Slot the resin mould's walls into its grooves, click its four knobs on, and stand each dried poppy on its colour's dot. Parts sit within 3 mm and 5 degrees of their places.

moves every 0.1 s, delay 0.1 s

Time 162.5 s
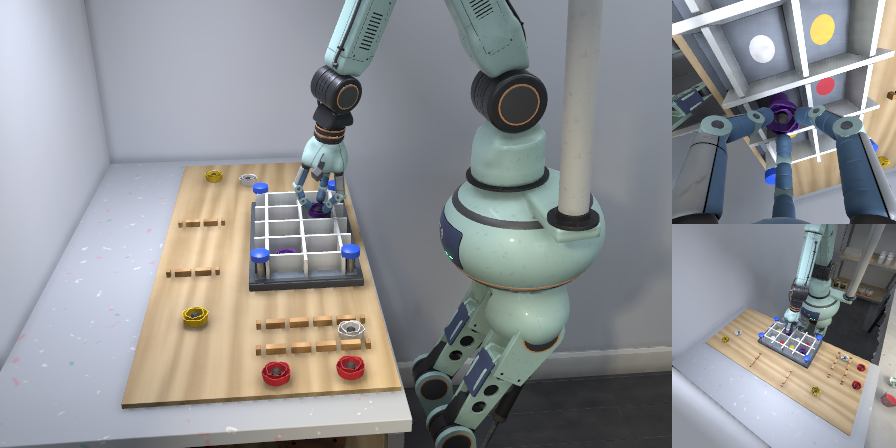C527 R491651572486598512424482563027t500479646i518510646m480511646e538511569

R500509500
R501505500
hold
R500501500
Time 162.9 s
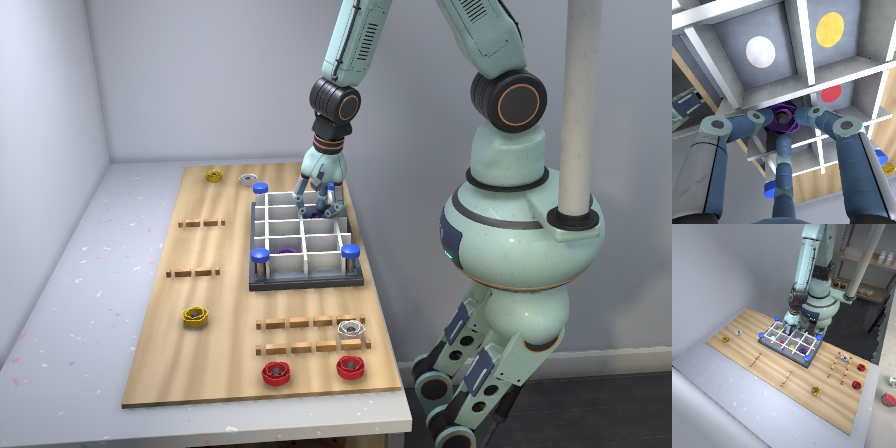C527 R491654572486598512424482563027t500479646i518510646m480511646e535513569

hold
hold
hold
Rt500501499i498499499m503499499
Rt500499500i501501500m500500499
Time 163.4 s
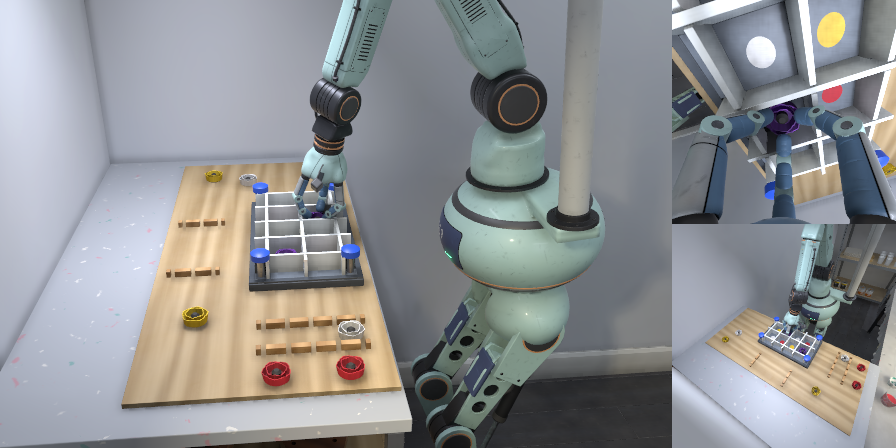C527 R491654572486598512425481563027t500478646i518510646m480511646e535513569

Rt500497500i503502500m499501500
Rm498501500
hold
Rm498501501
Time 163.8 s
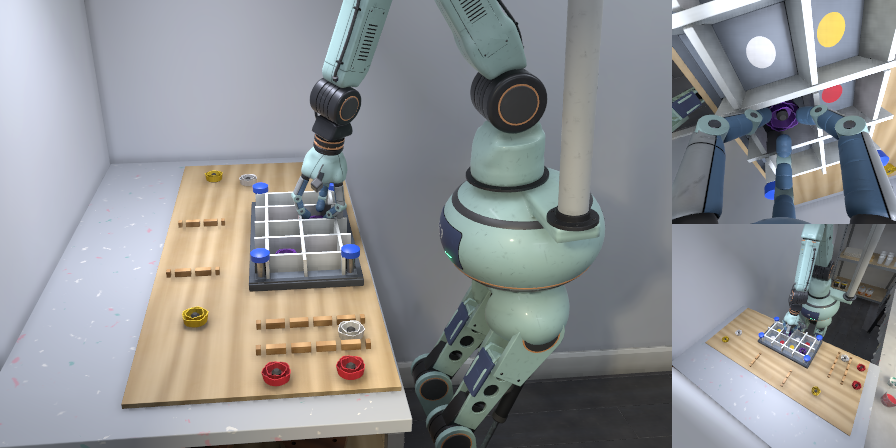C527 R491654572486598512425481563031t500476646i520512646m480511646e535513569

hold
Rm498501501
R499498501t500496501i504502501m495503501
R497487504t500495501i505503501m494504501
R494477509499500500500t500497501i504502501
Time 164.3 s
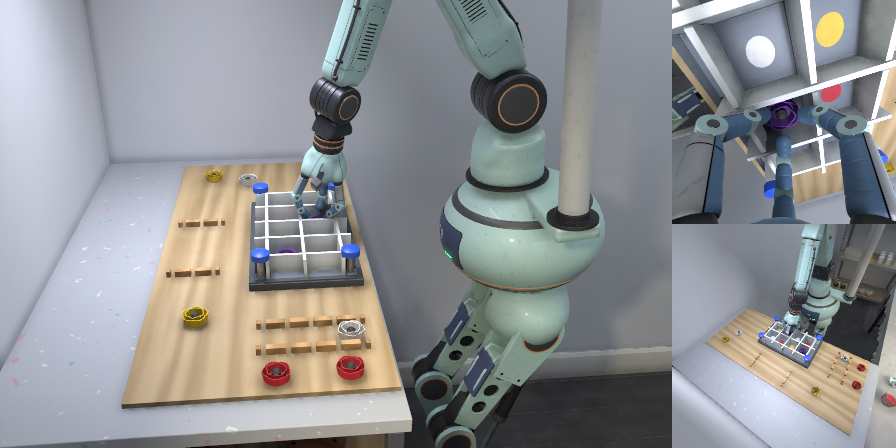C527 R491652572486598512424481563037t500473647i523513647m477513647e537512570

R485478524498499499500t500499500i501501500m498501500
R476485538498499497500m501500500
R471493545498500497500
R470497546498500497500m501499500
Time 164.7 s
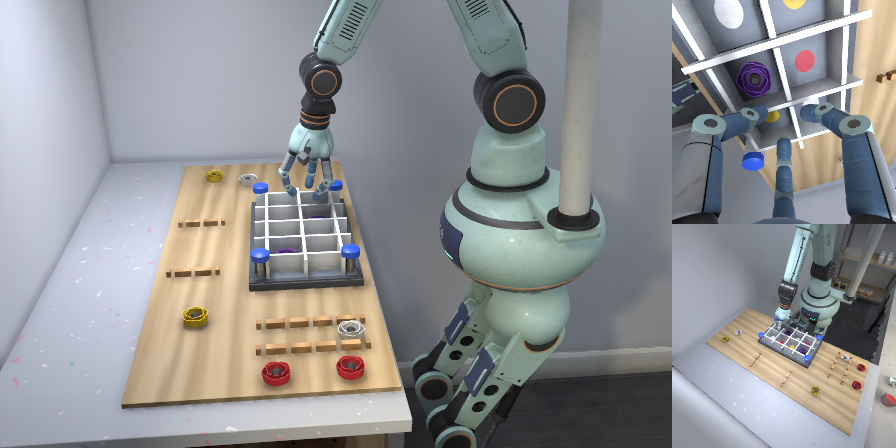C527 R482645587489599509424486563040t500472647i524514647m475515647e538511577

R470499546499499497500
R471500546499499497500
R471501546498499498500
R470500546498499498500
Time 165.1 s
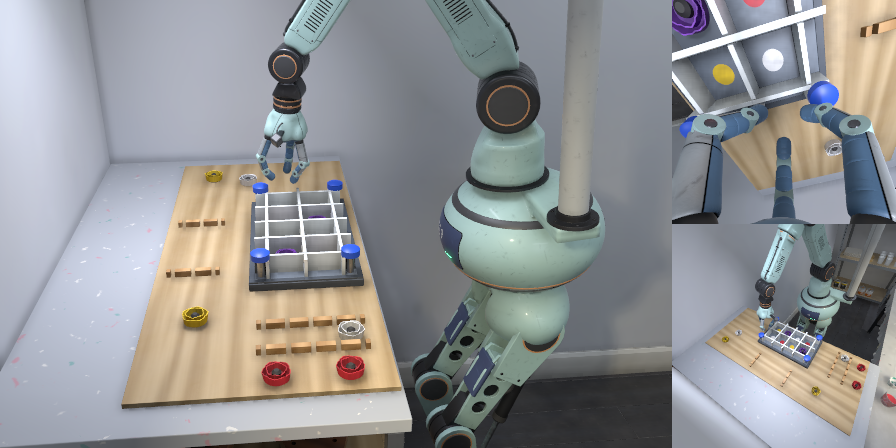C527 R469645606494600505422492563040t500472647i524514647m476514647e529518587

R470500546499499497500
R471501545499500497500
R470503546498500498500
R471507545498499498500
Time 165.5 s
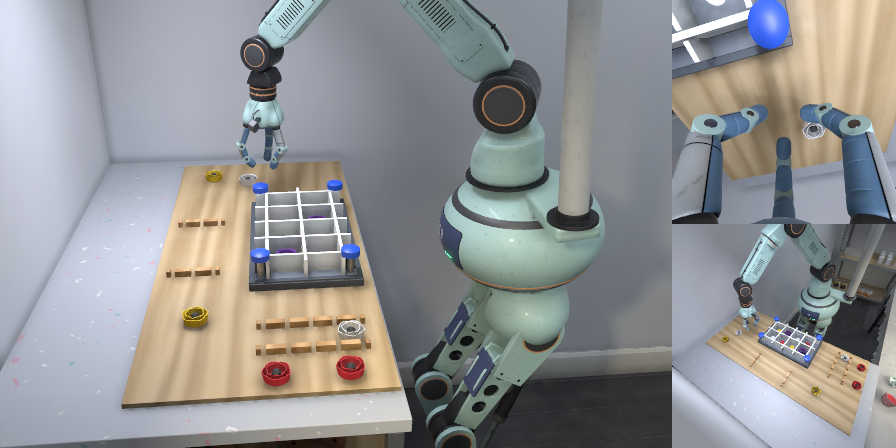C527 R456646627498600502422498562040t500472647i524514647m476514647e519528598

R474516540499499498500
R479524533499500499500
R487526520500500500500
R494523508
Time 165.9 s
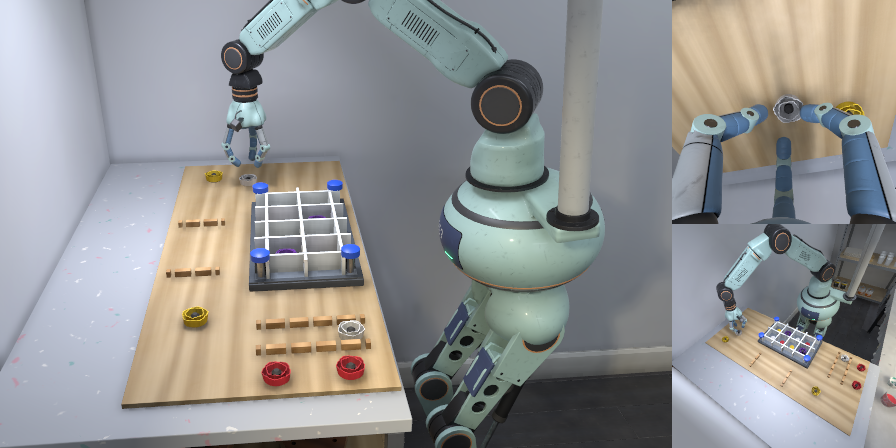C527 R447655641501600499421501562040t500472647i524514647m476514647e511543607

R499513501
R500504500
R500500500
R500500500500500500500
hold
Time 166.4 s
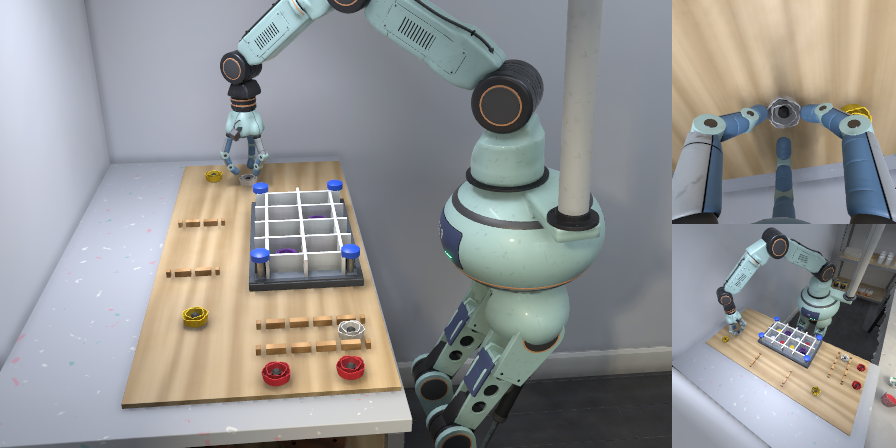C527 R447658641501600500421501562040t500472647i524514647m476514647e510545608

R500501500
R500507500
R500512500
R500509500
hold
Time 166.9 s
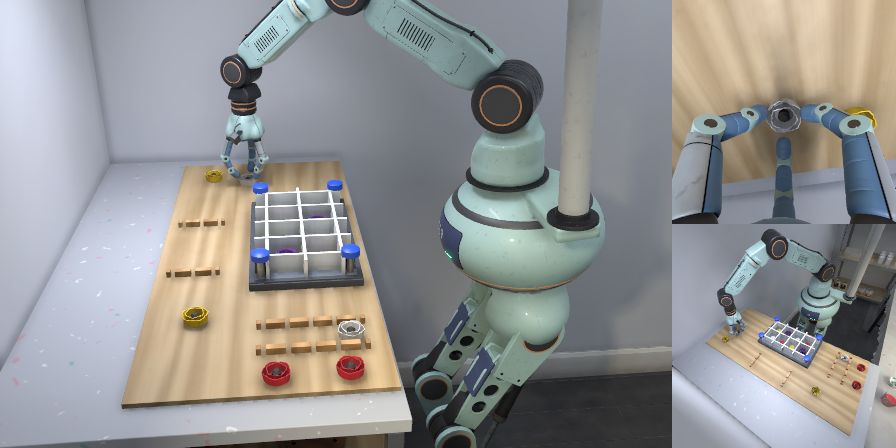C527 R447661641501600500421501562040t500472647i524514647m476514647e509547608

hold
Rt500506500i495497500m505497500
hold
Rt500506500i495497500m505497500
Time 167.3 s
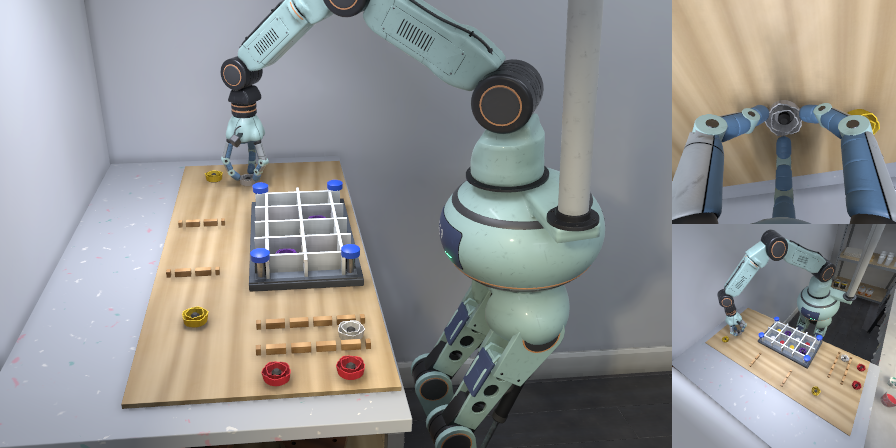C527 R447662641501600500421501562034t500475647i522513647m478512647e509547608

Rt500502499i497498499m503498499
Rt500505498i493496497m507496497
Rt500505498
Rm506497498
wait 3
R500500500
hold
R500497499
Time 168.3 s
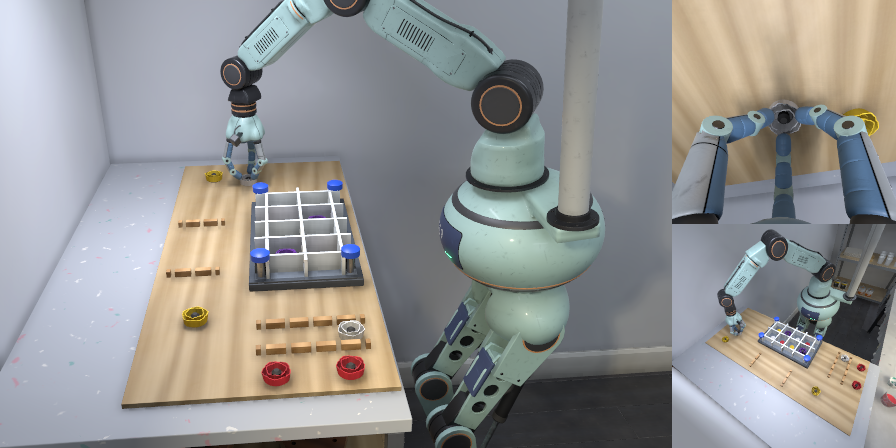C527 R447661641501600500421501562027t500480646i520511647m481510647e509547608

R500486499
R502473497
R506464489
R510462480501500501500
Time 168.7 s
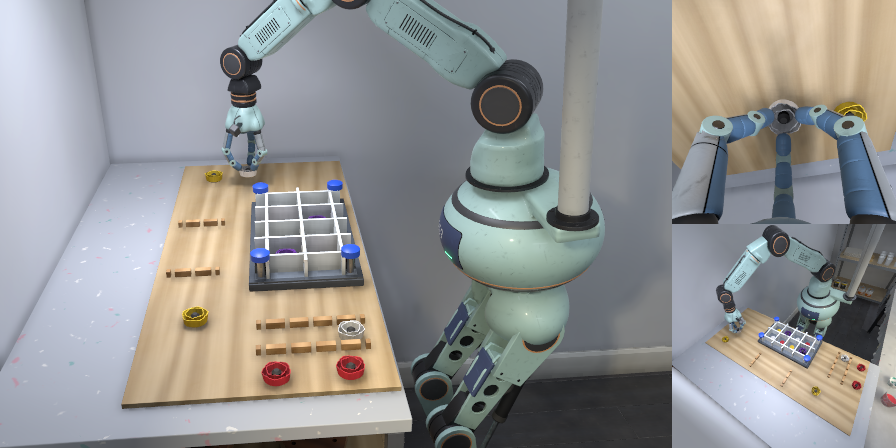C527 R448651639500600500421500562027t500480646i520511647m481510647e512540606

R514468470502501502500
R518477461503501503500
R521487457503501503500
R522495456502500503500
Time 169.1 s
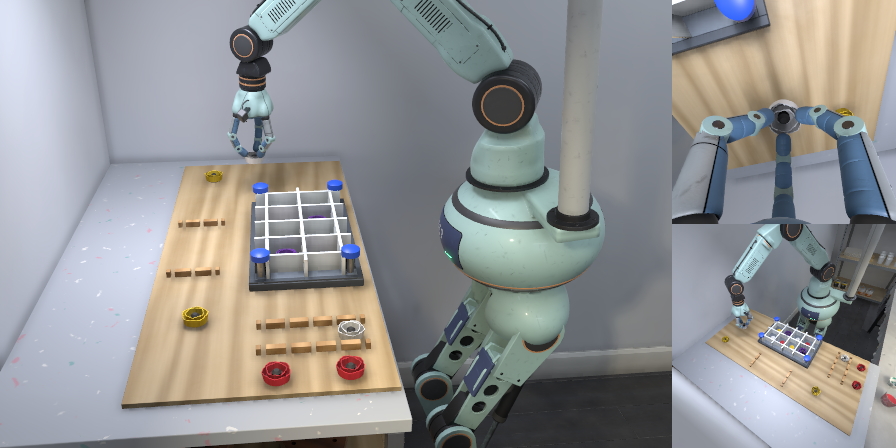C527 R455640623496600504422494562027t500480646i520511647m481510647e522525594

R522499455502500503500
R522500455503501503500
R522501454503501503500
R522502455502501504500
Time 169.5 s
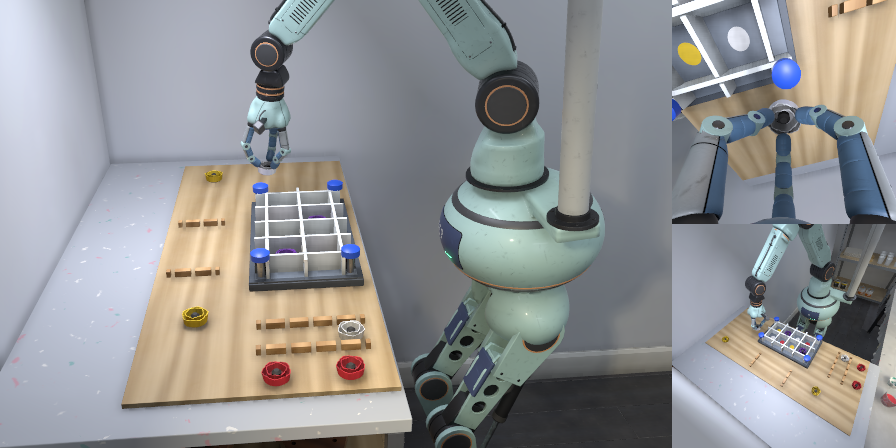C527 R465640604490599509423487563027t500480646i520511647m481510647e531516584

R521505458502501503500
R518509463502500503500
R511513476
R506515488
